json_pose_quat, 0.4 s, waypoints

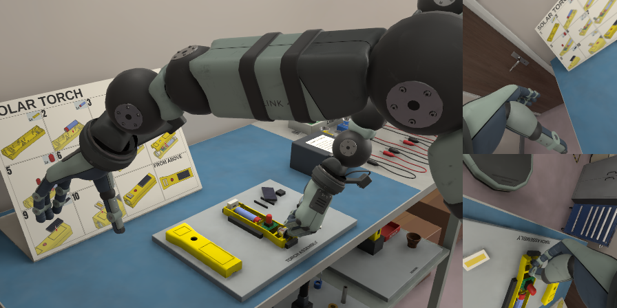R 456 -185 45, 66 -26 -70, -15 88 -46, 0, tips 12 33 105, 14 48 106, 5 38 54, -8 35 49. L 633 203 242, 0 0 -100, -100 0 0, 81, tips 13 10 103, 18 -89 104, 3 -89 105, -11 -90 102. Base. Camera 258 658 602, 33 -84 -43, -93 -38 3
{"right": {"position": [0.456, -0.185, 0.045], "rotation": [0.329, -0.151, 0.911, -0.199], "gripper": 0.000, "thumb": [0.012, 0.033, 0.105], "index": [0.014, 0.048, 0.106], "middle": [0.005, 0.038, 0.054], "ring": [-0.008, 0.035, 0.049]}, "left": {"position": [0.633, 0.203, 0.242], "rotation": [0.000, 0.707, -0.707, -0.001], "gripper": 0.081, "thumb": [0.013, 0.010, 0.103], "index": [0.018, -0.089, 0.104], "middle": [0.003, -0.089, 0.105], "ring": [-0.011, -0.090, 0.102]}, "base": [0.000, 0.000, 0.000]}

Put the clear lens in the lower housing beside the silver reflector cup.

{"right": {"gripper": 0.006, "thumb": [0.012, 0.027, 0.104], "index": [0.013, 0.053, 0.105], "middle": [0.005, 0.036, 0.058], "ring": [-0.008, 0.034, 0.054]}}
